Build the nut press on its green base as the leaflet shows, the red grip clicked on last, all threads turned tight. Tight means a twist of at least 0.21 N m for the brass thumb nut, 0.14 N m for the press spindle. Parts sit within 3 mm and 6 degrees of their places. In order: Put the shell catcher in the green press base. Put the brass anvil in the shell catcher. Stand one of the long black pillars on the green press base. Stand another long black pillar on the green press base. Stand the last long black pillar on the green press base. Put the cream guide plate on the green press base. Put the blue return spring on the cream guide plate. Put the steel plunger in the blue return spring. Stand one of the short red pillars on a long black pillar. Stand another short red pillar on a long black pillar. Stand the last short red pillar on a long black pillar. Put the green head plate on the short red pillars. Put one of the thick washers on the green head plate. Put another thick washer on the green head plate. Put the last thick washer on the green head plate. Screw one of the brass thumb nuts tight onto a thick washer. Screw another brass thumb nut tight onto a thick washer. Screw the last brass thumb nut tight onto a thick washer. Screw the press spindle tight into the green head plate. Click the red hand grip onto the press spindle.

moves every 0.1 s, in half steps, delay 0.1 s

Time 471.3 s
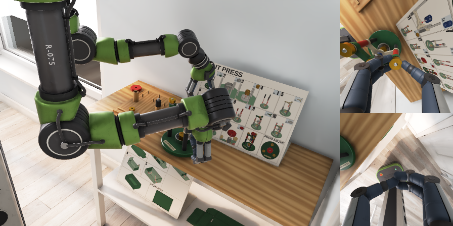C532 R532646419500600501524501403000t500496628i512504630m488505630e452597383 L541641498500600501596500527017t500518645i512484646m488484646e438588483

hold
hold
hold
hold
hold
hold
hold
hold
hold
hold
hold
hold
hold
hold
hold
hold
hold
hold
hold
hold
hold
hold
hold
hold
hold
hold
hold
hold
hold
hold
hold
hold
hold
hold
hold
hold
hold
hold
hold
hold
hold
hold
hold
hold
hold
hold
Lt500486495i500511496
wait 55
L498498502498494500500t500493498i500506498m500506498
L498498502498482500500t500501500i500501500m500501500
L498500502500450500500t500502500i500499500m500499500
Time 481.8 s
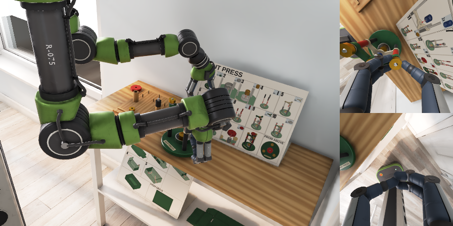C532 R532646419500600501524500403000t500496628i512504630m488505630e452597383 L541641498500600500596500528018t500518645i512483646m488484646e438588483

L498500502500418500500t500503500i500497500m500497500
L498500502500394500500t500503500i500496500m500497500
L498500502500384500500t500503500i500496500m500496500
L500498500500380500500i500497500m500497500
L498498502500378500500i500497500m500497500
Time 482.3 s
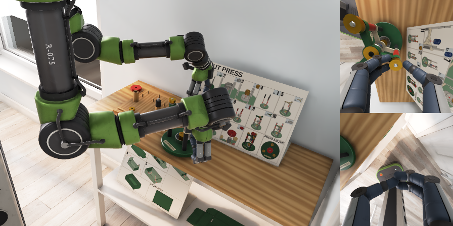C532 R532646420500600500524500403000t500496628i512504630m488505630e452597383 L541642498499600500562501578027t500523645i512479646m488479647e443586481

L498496500502378498500t500501500
L496496501502380500500t500501500m500498500
L496496499502380500500
L496496501500386500500
L496496501502418500500
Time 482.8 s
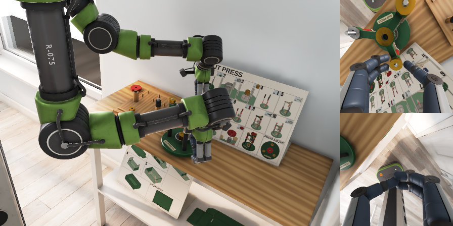C532 R532646420500600500524500403000t500496628i512504630m488505630e452597383 L541642498500600500481500598031t500524645i512477646m488476647e457577479

hold
hold
L498498502500496500500
hold
hold
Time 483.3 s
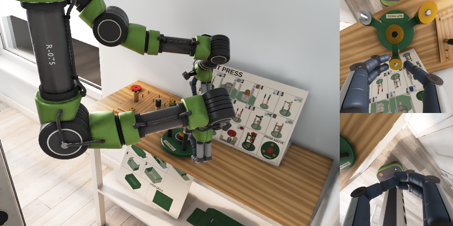C532 R532646419500600501524500403000t500496628i512504630m488505630e452597383 L541641498500600501455500589031t500524645i512477646m488476647e463571480

hold
hold
L496498499
hold
hold
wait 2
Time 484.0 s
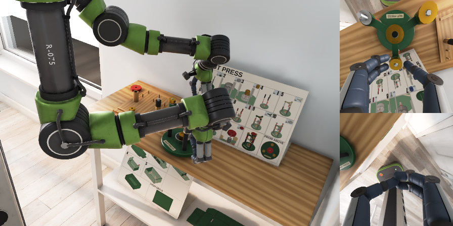C532 R532646420500600501524500403000t500496628i512504630m488505630e452597383 L541641498500600500455500589031t500524645i512477646m488476647e463571480

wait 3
Lt500496500i500504500m500505500
hold
Lt500496500i500504500m500505500
Lt500496500i500504500m500505500
Lt500496500i500504500m500505500
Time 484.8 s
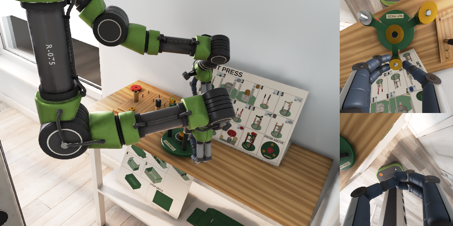C532 R532646420500600501524500403000t500496628i512504630m488505630e452597383 L541642498500600500455500589023t500520645i512481646m488481647e463571480

Lt500501500i500504500
Lt500494498i500504499m500505498
Lt500483492i500512495m500513494
Lt500473487i500519492m500521491
Lt500474487i500520492m500521491
L498496500500504500500t500474486i500520491m500521490
L498496500500526500500m500522490
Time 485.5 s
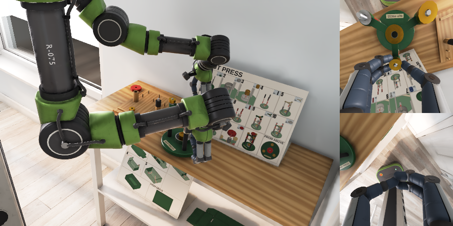C532 R532646420500600500524500403000t500496628i512504630m488505630e452597383 L541642498500600500455500589016t500517644i512484646m488484646e463571480

L498496500500548500500t500474487
L498496500500564500500i500521491
L498496500500568500500
L498496500500560498500
L498496500500548498500
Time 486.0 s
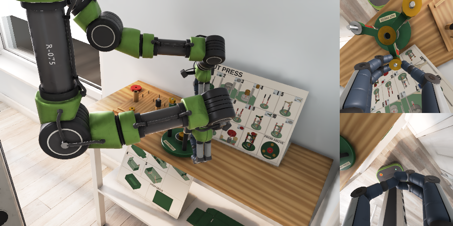C532 R532646420500600500524500403000t500496628i512504630m488505630e452597383 L541642498500600500484500599015t500517644i512484646m488484646e458576479

L498496500500530498500
hold
hold
hold
hold
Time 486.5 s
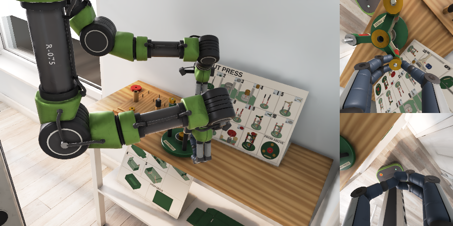C532 R532646420500600500524500403000t500496628i512504630m488505630e452597383 L541642498500600500505500600015t500517644i512484646m488484646e454579479

hold
hold
L498494498
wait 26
Lt500475488i500522490
hold
L498494500500508500500
L498494500500522500500
L498494500500538500500
L498494500500546500500
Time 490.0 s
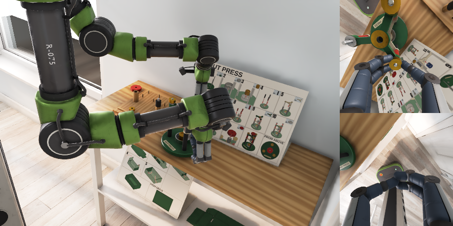C532 R532646420500600500524500403000t500496628i512504630m488505630e452597383 L541642498500600500511500599016t500517644i512484646m488485646e453579479

L498494500500548500500
L498494500500544498500
L498494500502536498500
hold
L496496499500512500500
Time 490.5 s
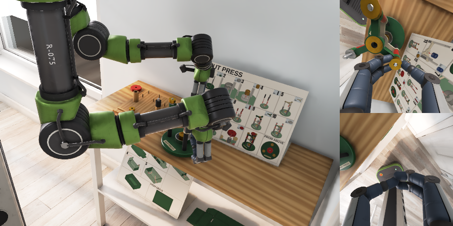C532 R532646420500600500524500403000t500496628i512504630m488505630e452597383 L541642498500600500539500592016t500517644i512484646m488485646e448583480

L496496499500506500500
hold
Lt500475488i500522490m500520491
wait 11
L496494499500520500500
L496494501500534500500
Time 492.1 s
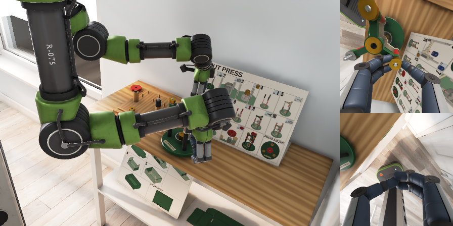C532 R532646420500600500524500403000t500496628i512504630m488505630e452597383 L541642498500600500543500590016t500517644i512484646m488485646e447583480

L496496501500534500500
hold
hold
hold
hold
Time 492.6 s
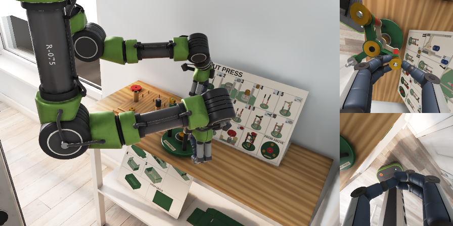C532 R532646419500600501524500403000t500496628i512504630m488505630e452597383 L542642498500600500555500584016t500517644i512483646m488485646e445584480

hold
hold
hold
hold
hold
hold
hold
Lt500476489i500523489
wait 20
L496496501500518500500
L496496499500530500500
L496494499500528500500
hold
Li500524488m500517492
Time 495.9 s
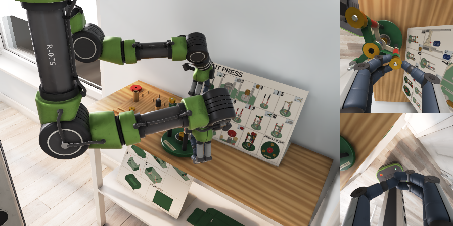C532 R532646420500600501524500403000t500496628i512504630m488505630e452597383 L542642498500600500564500577016t500518644i512483646m488486646e444585480

hold
L493496503
hold
hold
L493496503500502500500
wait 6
Lt500483493i500518492m500511495
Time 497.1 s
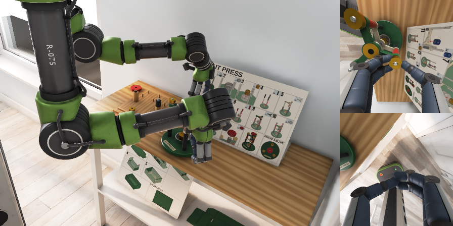C532 R532646419500600501524501403000t500496628i512504630m488505630e452597383 L542642498500600500566500576016t500518644i512482646m488487646e443585481

Lt500495498i500506498m500503499
Lt500501500i500499500m500499500
Lt500502500i500498500m500498500
Lt500503500i500497500m500497500
Lt500504500i500496500m500495500
Lt500507500i500495500m500491499
Lt500505501m500490500
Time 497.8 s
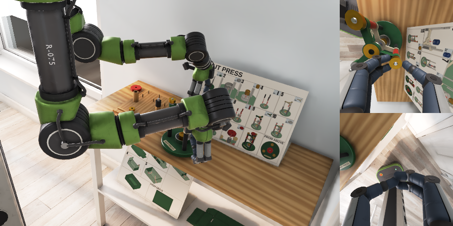C532 R532646419500600501524500403000t500496628i512504630m488505630e452597383 L542641498500600500566500575024t500522645i512478646m488482646e443585481

Lm500493500
Lm500498500
hold
Lm500501500
hold
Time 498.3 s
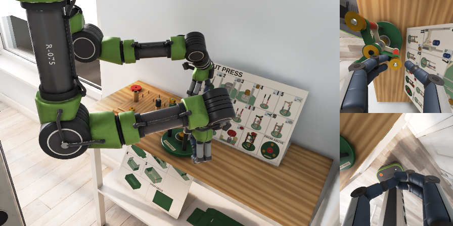C532 R532646420500600501524500403000t500496628i512504630m488505630e452597383 L541641498500600500566500575035t500527645i512475646m488474646e443585481

hold
hold
hold
hold
L496500499
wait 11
L498498502500494500500
L497498504500484500500
L496498501500452500500
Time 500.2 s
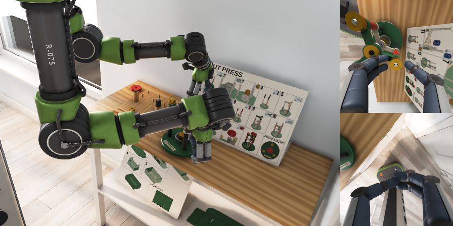C532 R532646420500600500524500403000t500496628i512504630m488505630e452597383 L541642498500600500565500576035t500527645i512475646m488475646e443586481

L496498501500426500500
L496498501500432498500
hold
hold
hold
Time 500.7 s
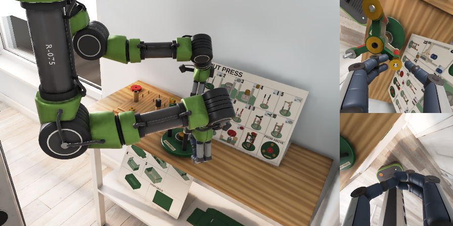C532 R532646420500600501524500403000t500496628i512504630m488505630e452597383 L541642498500600500534500594035t500527645i512475646m488475646e448583480

hold
L498498500
hold
hold
hold
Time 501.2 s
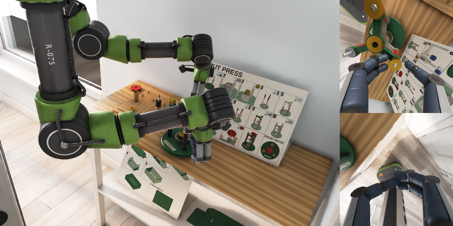C532 R532646420500600500524500403000t500496628i512504630m488505630e452597383 L541641498500600500532500595035t500527645i512475646m488475646e449582480

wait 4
Lt500495500i500504500m500504500
hold
Lt500495500i500504500
Lt500495500i500504500m500504500
Lt500495500i500504500m500504500
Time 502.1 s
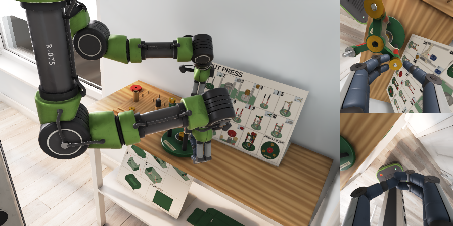C532 R532646420500600501524500403000t500496628i512504630m488505630e452597383 L541641498500600500532500595026t500522645i512478646m488478646e448582480

Lt500495500i500504500
Lt500499500i500504500m500504500
Li500505500m500499500
Lt500490496i500506498m500506498
Lt500478490i500514494m500515494
Lt500473487i500518492m500519493
